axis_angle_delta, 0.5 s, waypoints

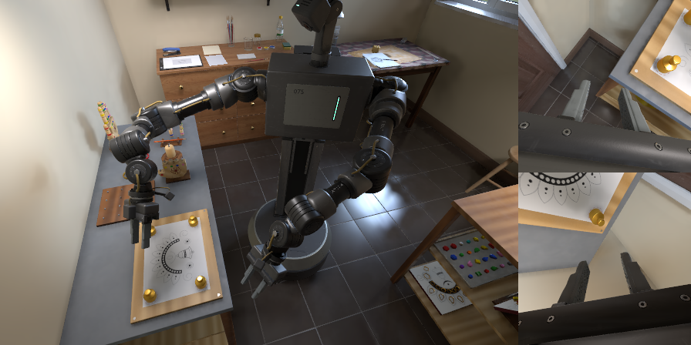R 628 -495 197, 65 2 -76, 38 86 35, 46. L 681 -160 100, 42 -42 -80, -71 -70 0, 42. Base. Camera 989 -110 883, -71 -7 -70, -12 99 1

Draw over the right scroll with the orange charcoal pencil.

right position: -11.2 -2.3 2.6; rotation: 0.65 0.23 -0.73 35.7; gripper: 5.1
left position: 0.1 0.1 0.0; rotation: -0.30 -0.85 0.44 0.2
base: 0.0 0.0 0.0
